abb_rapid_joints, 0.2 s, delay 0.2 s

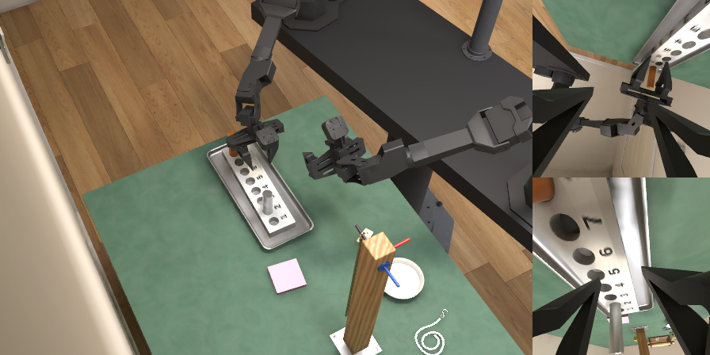R joints 33 53 49 16 62 -50, 558 -84 64, 11 37 -92, -98 22 -3, 49. L joints 30 36 72 65 61 -96, 483 43 195, -9 -86 -50, 99 -11 1, 66. Camera 1226 781 1550, -36 -45 -82, -77 63 -1
T_ROB_R: MoveAbsJ [33.1,52.9,48.9,16.4,61.7,-50.3], vmax, fine, tool0;
T_ROB_R: g_MoveTo 49.3;
T_ROB_L: MoveAbsJ [29.7,35.6,72.2,64.6,61.1,-95.6], vmax, fine, tool0;
T_ROB_L: g_MoveTo 66.0;

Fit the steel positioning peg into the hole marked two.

T_ROB_R: MoveAbsJ [33.1,39.5,62.7,16.1,60.5,-50.6], vmax, fine, tool0;
T_ROB_R: g_MoveTo 49.2;
